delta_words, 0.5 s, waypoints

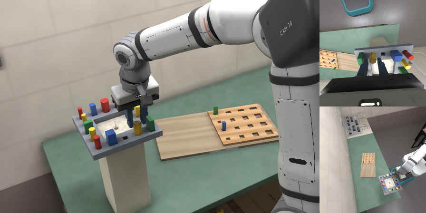R -103 589 804, -7 98 16, -90 0 -44, 27. Camera 1738, -4 56 83, 100 7 0

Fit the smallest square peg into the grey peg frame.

R right 44 up 29 away 56 tipaway 0
